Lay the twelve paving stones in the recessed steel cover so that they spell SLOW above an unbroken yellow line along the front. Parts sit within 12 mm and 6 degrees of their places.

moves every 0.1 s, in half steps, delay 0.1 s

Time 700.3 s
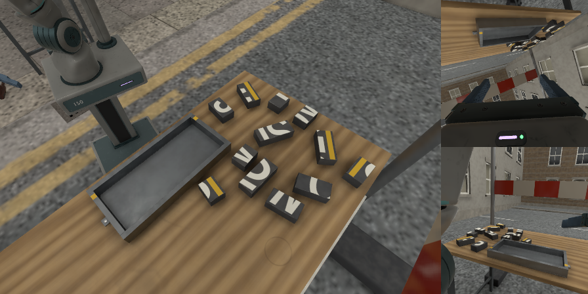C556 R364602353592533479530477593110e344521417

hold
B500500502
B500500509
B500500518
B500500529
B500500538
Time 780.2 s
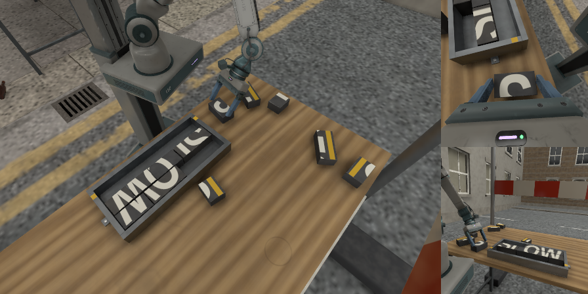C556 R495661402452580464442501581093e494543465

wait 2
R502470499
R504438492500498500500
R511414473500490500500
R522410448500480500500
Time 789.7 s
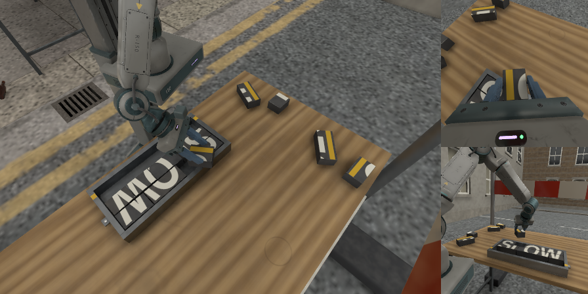C556 R483640339563577490485500401053e459536409

R486498543500460500500
R484498544500460500500
R483498545499458498500
R480498548499460498500
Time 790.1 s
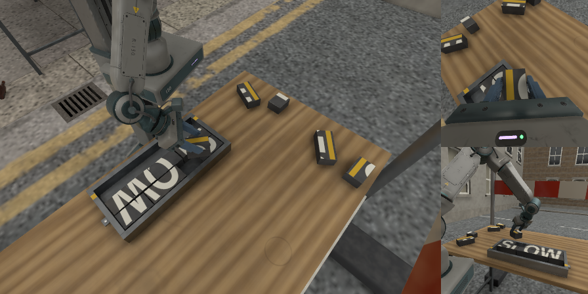C556 R480640348563577509515500401053e457536407

R478498552500460500500
R479496556500460500500
R478498562500460500500
R475498567502460499500
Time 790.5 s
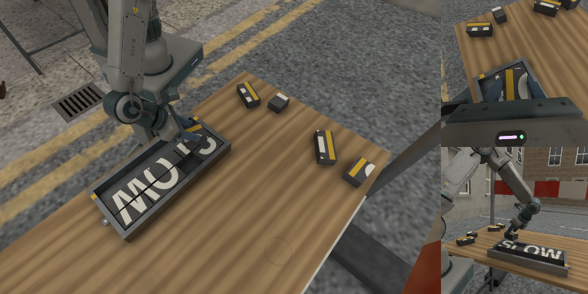C556 R475640360557577529546500411053e456536407

R470502577502458499500
R466508582500460500500
R472520567500472500500
R483528542500484500500
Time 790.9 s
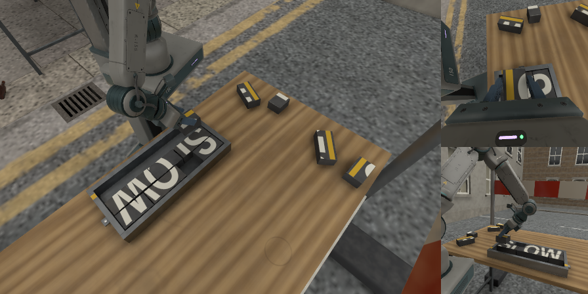C556 R469641376546577544569500428053e455534410

R492522519
R497508505
hold
hold
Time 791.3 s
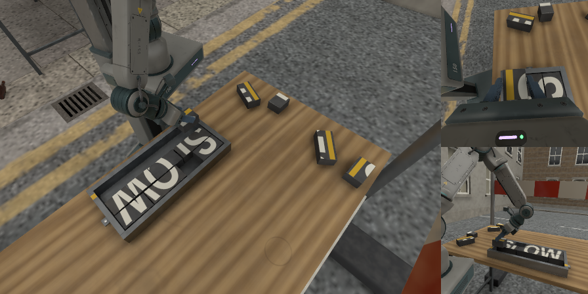C556 R468645380544577546572500431053e455534409

hold
R498516501501502502500
R498536504
R500554503
R501556502
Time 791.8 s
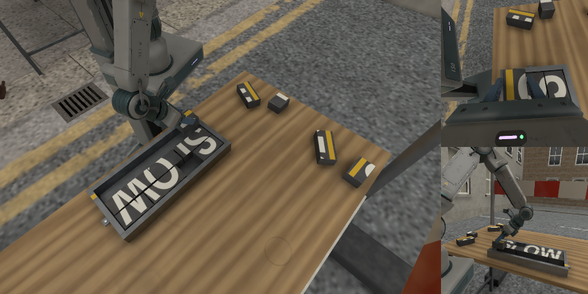C556 R467648380544577546572501430053e457536407

R503544503
R503524503
R500508503
hold
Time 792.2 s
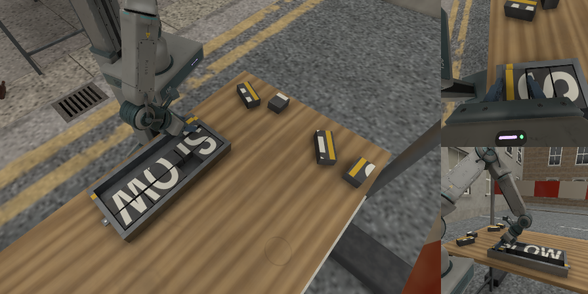C556 R468659380544577546572501430053e459541401

hold
R500498500
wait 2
R500500500500500500512
hold
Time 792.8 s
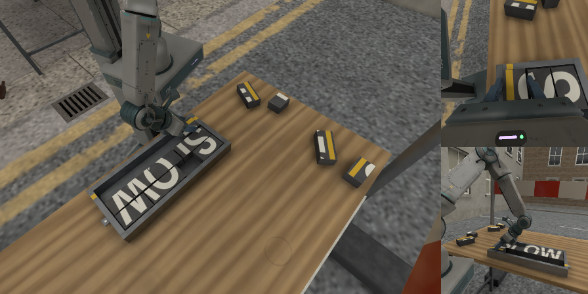C556 R468659381544577546572501430053e459542401

hold
hold
R503484500
R506456501
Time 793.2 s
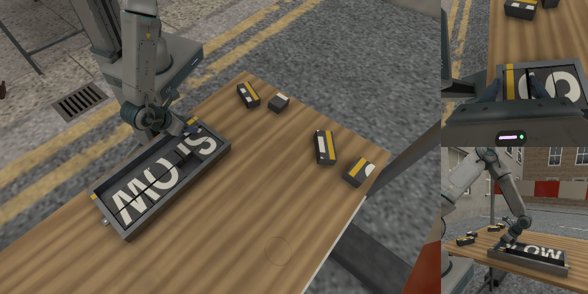C556 R468659381544577546572501430065e459542401

R529440510500506500500
R564448525500514500500
R593468535500522500503
R607486539500530500500
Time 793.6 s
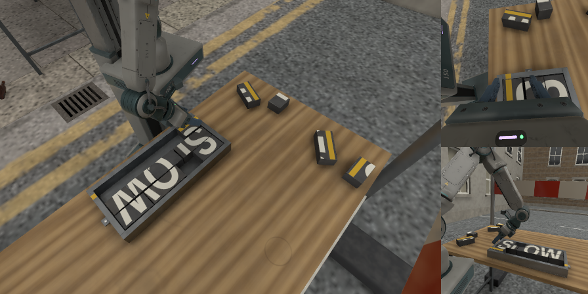C556 R474649383546577544568501427065e458535410

R607496539500536500500
R603500537500538500500
R598500534500540500503
R589500530500540500500
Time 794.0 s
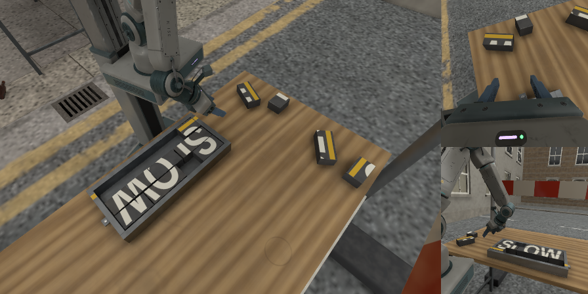C556 R497648390555577532549501413068e461530421

R582500528500540500503
R576500526498540501500
R571500524498542501500
R567500522500540500500
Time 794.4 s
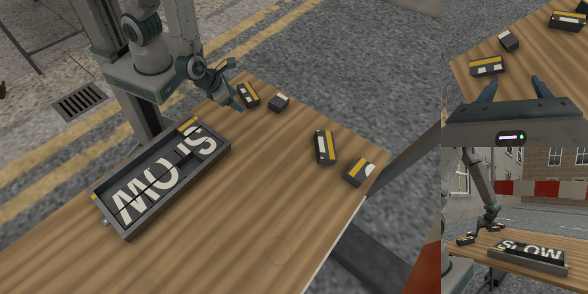C556 R515648396562577514522501402074e462527430

R565500519500540500504
R561500517500540500500
R558498520500540500500
R555500520498540501500
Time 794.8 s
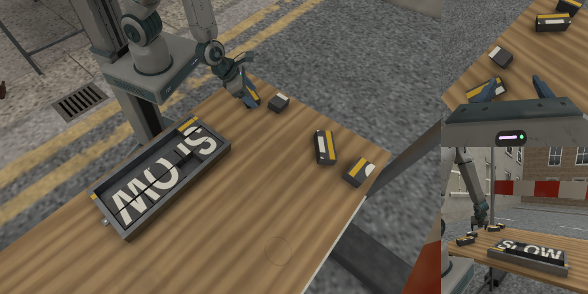C556 R527648400563578498496501400078e465526438

R554500518498542501504
R552502517500542500500
R551504515499542498500
R550508514500540500500
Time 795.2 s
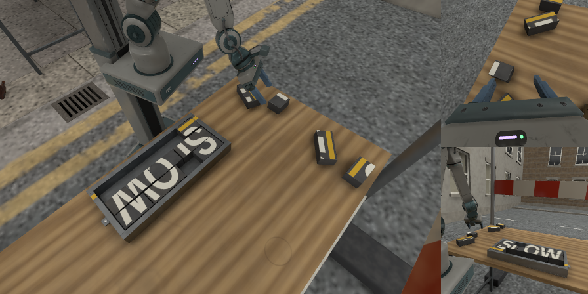C556 R540648405559578478464500407082e471527448

R548514515500540500505
R547520513500542500500
R539526512497536500500
R527532511497524500500
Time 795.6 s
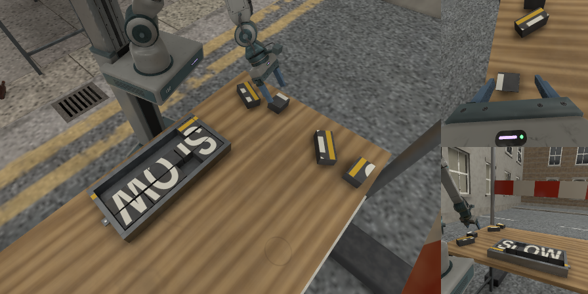C556 R550651408550578462439501421087e482534465

R514528504499514498500
R504516499
R500504500500502500503
hold
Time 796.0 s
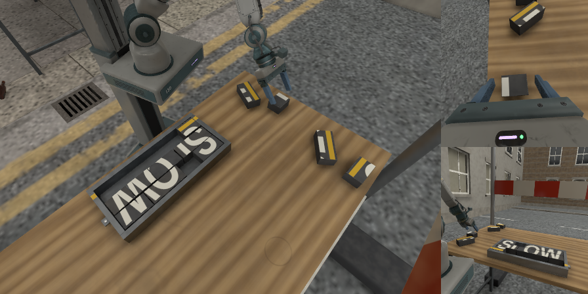C556 R554656409545578456430500429087e490541474

R500500500
hold
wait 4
R500516500
R501530502
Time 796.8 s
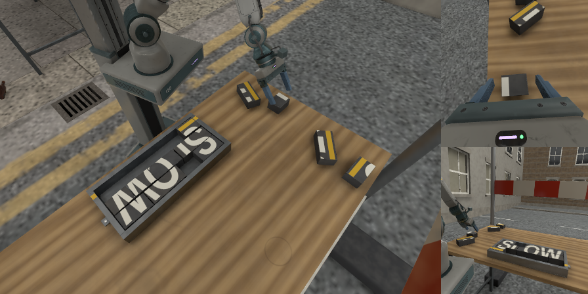C556 R554656409545578455429500429090e490541475

R503528500
R503512500
R499504498
hold
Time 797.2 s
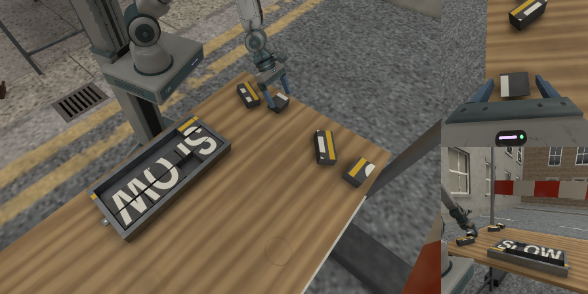C556 R554661409545578455429500429090e493544475

R500500500
R498498501500500500463
hold
R500500500
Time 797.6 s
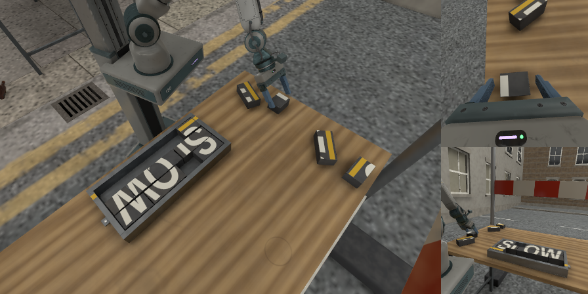C556 R554661409545578455429500429089e493544475

hold
hold
hold
R499472498
R496440495
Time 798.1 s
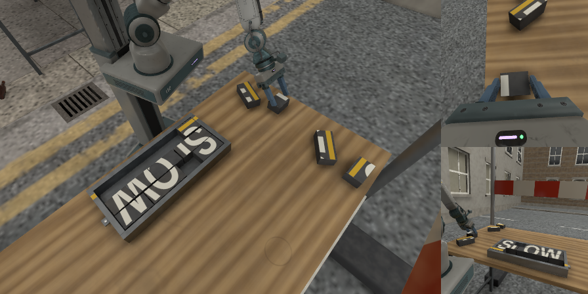C556 R554661410544578456429500429065e493544475

R480414482
R458410467
R436432447
R421460432
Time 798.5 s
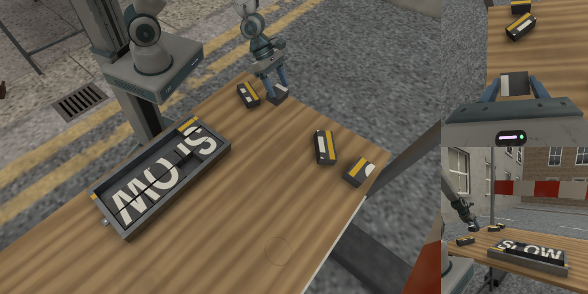C556 R548644405545578456429500429065e482534472

R414486426500498500500
R414494426
R411498426e458480433
R412498427e459486438
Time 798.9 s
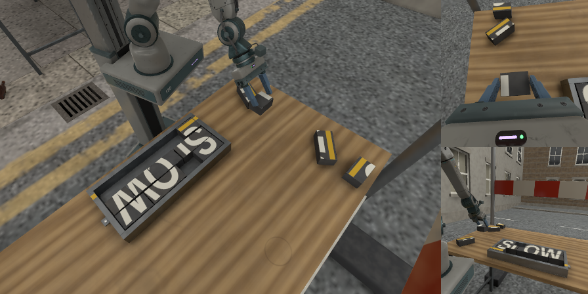C556 R530641390545578456430500429065e470526457

R412498427
R412496424
R411498426
R411498426
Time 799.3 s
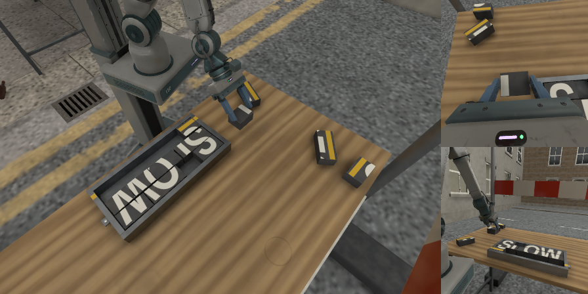C556 R512641374545578456430500429065e461523444

R411498426
R411496423
R412498424e476508455
R411502426e486512455
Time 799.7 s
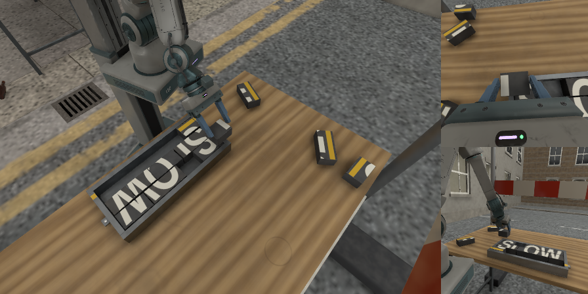C556 R496641361545578456430500429065e452523433

R412508427e489518449
R416512429
R434520445
R458524467
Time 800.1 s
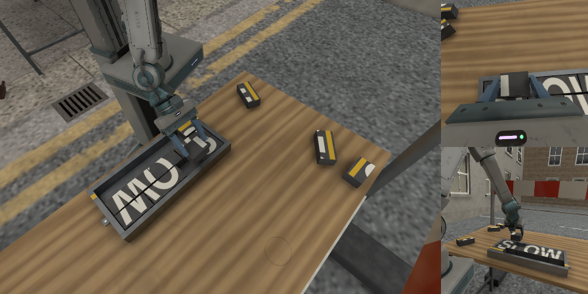C556 R476644344545578456430500429065e450526422

R481516487
R493504495
hold
R500498500499498498500
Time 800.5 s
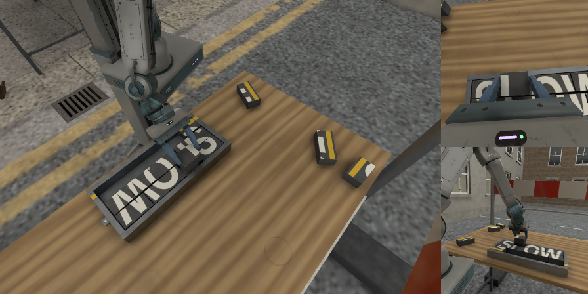C556 R472647341544578456430500429065e451529416

hold
hold
hold
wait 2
R501510502500502500500
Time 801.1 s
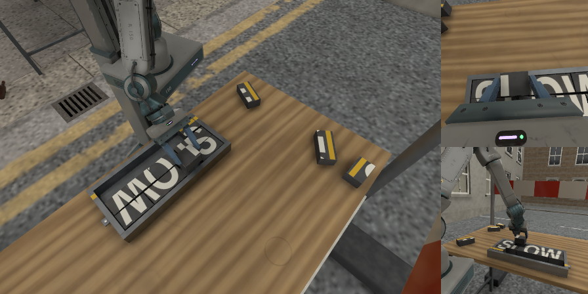C556 R472647341545578456431500428065e451529416

R501526502
R500544503
R498550501
R498540501
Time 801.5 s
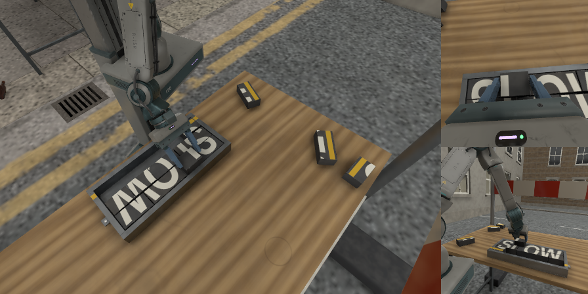C556 R472654341545578456430500429065e453531412

R500522503
R500506503
hold
R500500500
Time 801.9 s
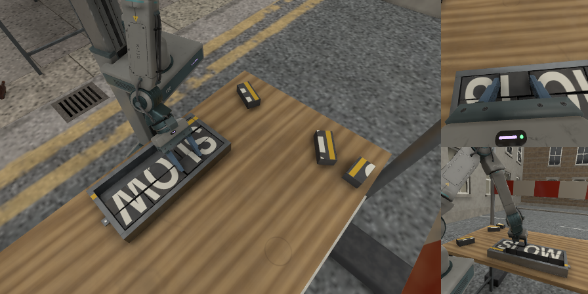C556 R472658341545578456430500429065e456535408

hold
hold
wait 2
R500498500498500501512
hold
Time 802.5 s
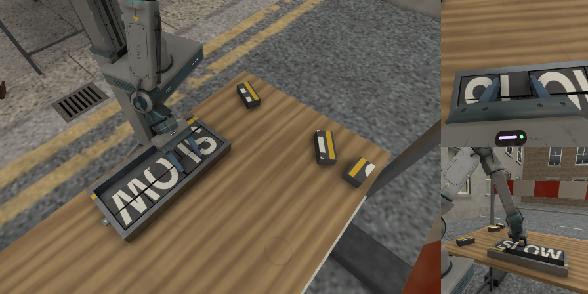C556 R472659341545578456430500429065e457536408

hold
hold
R500496500
R507474499500502500500
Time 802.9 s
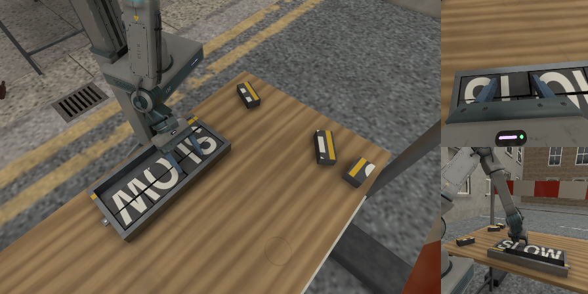C556 R472658341544578455430499429077e457535408

R522450498502504499500
R552446494500508500500
R582460487500514500500
R605480484500518500500
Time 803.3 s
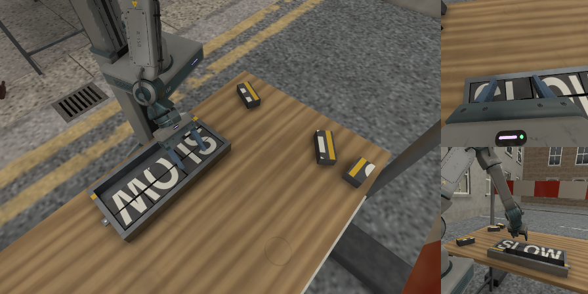C556 R477650340543578454428499431077e454531415

R611492487500520500500e557512523
R609498491500520500500e570520523
R610500493499520498500e573524523
R609500494499522498500
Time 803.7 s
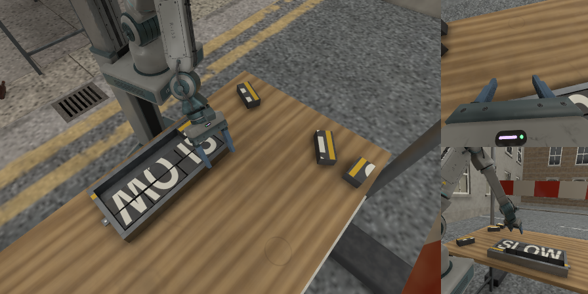C556 R499648338537578449419500441077e465532420

R608500497499522498500
R609500501498522501500
R609500504498524501500
R607500508499524498500
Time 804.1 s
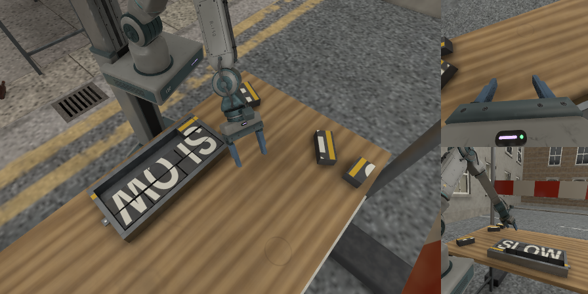C556 R522648337528577443411500455077e480539425

R605500512499524498500
R606500516497526500500
R606500522497526500500
R605500528497526500500
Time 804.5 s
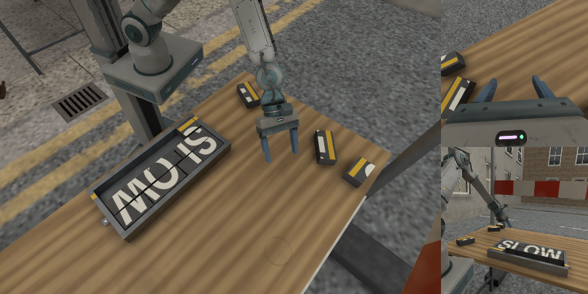C556 R544647339518577438404500472077e494548432

R602500533500528500500e554562518
R598504538500528500500e551570515
R595508544497528500500e551578515
R591518552497528500500
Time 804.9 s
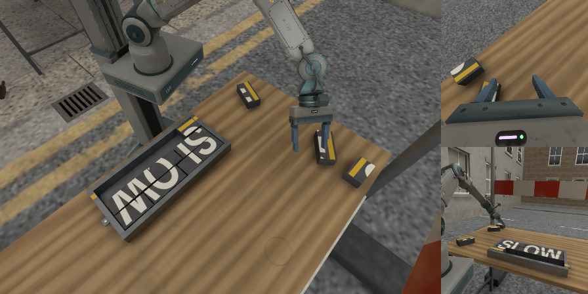C556 R566648345505576435400500492077e506562437

R584526553497526500500
R557536538500520500500
R531536522500512500500
R509522508
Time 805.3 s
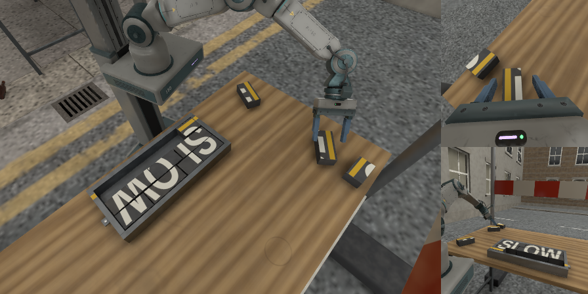C556 R583653356493575434400500510077e516580438

R501508502
R499500498
R502500499
hold
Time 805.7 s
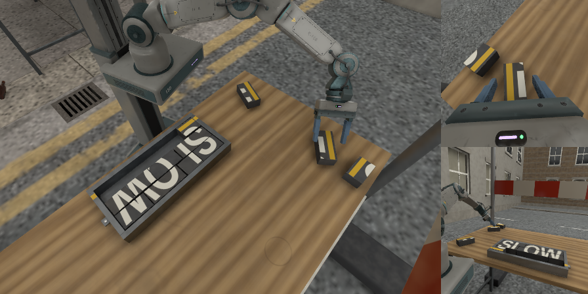C556 R584656357492575435401500512077e517584438

hold
hold
R500514500497500500500
R502526499
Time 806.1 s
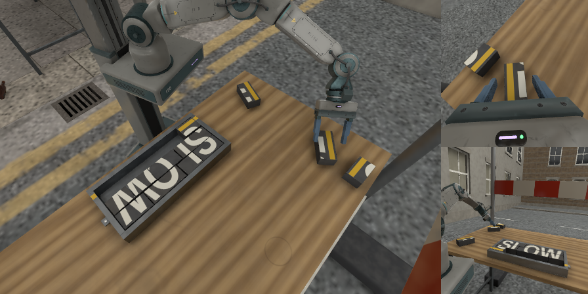C556 R584656357492575434401500512077e517584438

R501524502
R500510500
hold
hold
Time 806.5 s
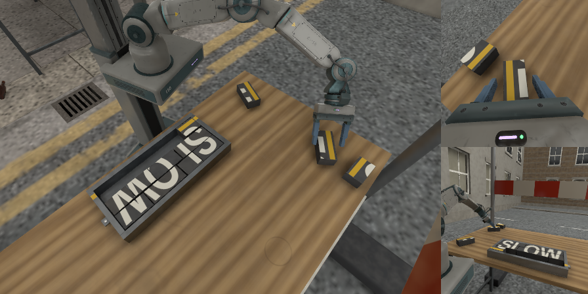C556 R584660357492574434401500512077e518587438

R500502500500500500464
hold
hold
hold
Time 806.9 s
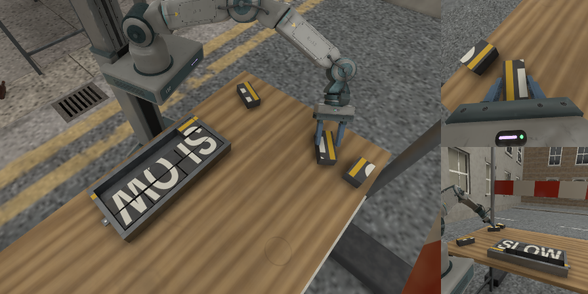C556 R584660357492574434401500512053e518587438

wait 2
R500470500
R496438498500498500500
R479406499499488498500
R457402501499476498500
R440428503499468498500
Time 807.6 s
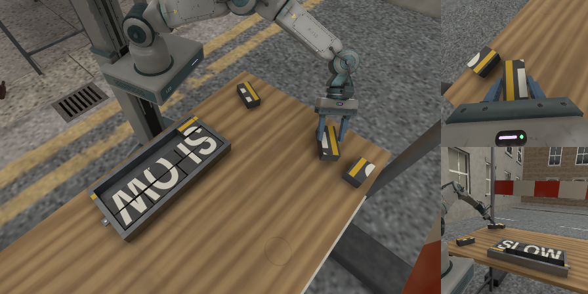C556 R583651356494575434400500509053e515578440

R429462501498464501500
R426488504498462501500
R426492504500460500500
R424494505500460500500
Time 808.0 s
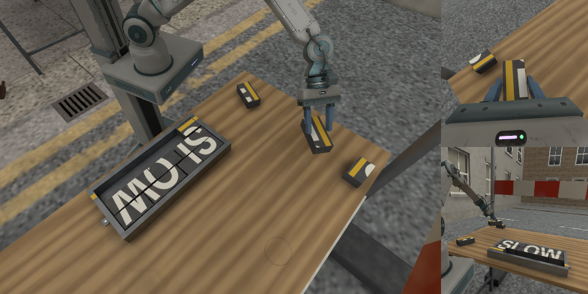C556 R569642357512574434401500483053e504555446

R424496502500462500500
R424496502500462500500
R424494502500460500500
R424494502498460501500
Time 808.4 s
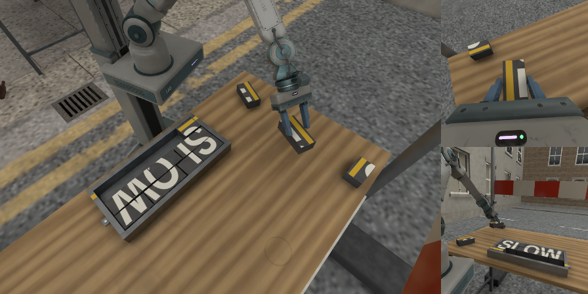C556 R554642358530574441411501455053e492542445

R426496504498462501500
R429496504500462500500
R426494501500460500500e434470454
R425494500500460500500e439476457
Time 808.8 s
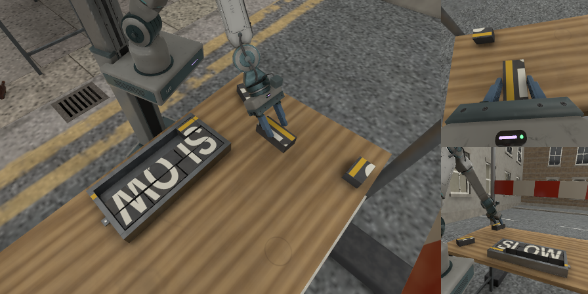C556 R539642359546575452427500432053e479534437

R426496504500460500500e446482462
R426496504499460498500e450488464
R424496502499460498500
R425496500500462500500
